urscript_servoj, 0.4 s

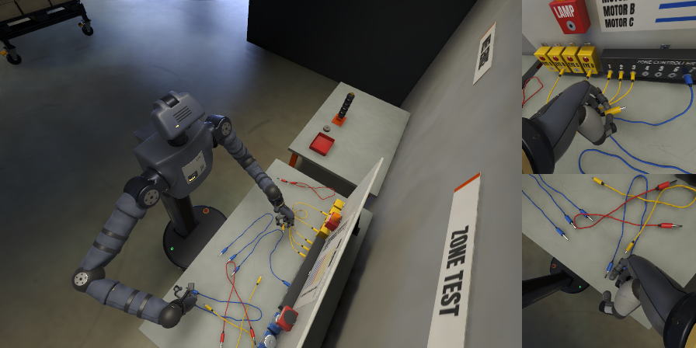R joints 16 72 -25 99 94 -88 15, 353 -379 141, -72 27 -64, 70 23 -68, 14, tips 17 27 106, 17 67 108, 7 44 74, -10 41 66, -22 39 59. L joints 21 19 -27 108 11 -82 71, 565 130 122, 14 -43 -89, -87 -49 10, 1, tips 17 -34 107, 19 -55 108, 7 -45 63, -10 -43 56, -22 -42 51. Torso joints 815. Base. Camera 626 -419 1311, -23 52 -82, 83 54 11
servoj([0.2773, 1.2574, -0.4291, 1.7263, 1.6452, -1.5428, 0.2587]) # right
rq_move(219) # right
set_thumb([0.017, 0.027, 0.106]) # right
set_index([0.017, 0.067, 0.108]) # right
set_middle([0.007, 0.044, 0.074]) # right
set_ring([-0.010, 0.041, 0.066]) # right
set_little([-0.022, 0.039, 0.059]) # right
servoj([0.3646, 0.3388, -0.4646, 1.8848, 0.1844, -1.4225, 1.2368]) # left
rq_move(252) # left
set_thumb([0.017, -0.034, 0.107]) # left
set_index([0.019, -0.055, 0.108]) # left
set_middle([0.007, -0.045, 0.063]) # left
set_ring([-0.010, -0.043, 0.056]) # left
set_little([-0.022, -0.042, 0.051]) # left
set_torso([0.815])
set_base([0.000, 0.000, 0.0000])

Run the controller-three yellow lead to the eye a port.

servoj([0.2784, 1.2580, -0.4287, 1.7273, 1.6457, -1.5441, 0.2597]) # right
set_little([-0.021, 0.039, 0.059]) # right
servoj([0.3563, 0.3719, -0.3135, 1.8340, 0.1301, -1.4923, 1.3887]) # left
rq_move(255) # left
set_thumb([0.018, -0.040, 0.104]) # left
set_index([0.020, -0.049, 0.104]) # left
set_base([0.000, 0.000, -0.0002])
